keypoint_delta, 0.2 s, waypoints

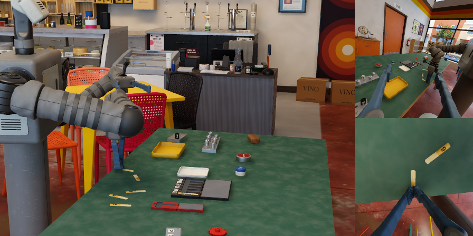R -218 646 1845, 0 100 1, -21 1 -98, 0. L -186 414 2185, 42 7 -91, -90 -5 -42, 124. Camera 659, 0 24 97, 100 0 0

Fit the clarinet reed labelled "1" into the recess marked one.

R483504498497500500500500499 L500500500
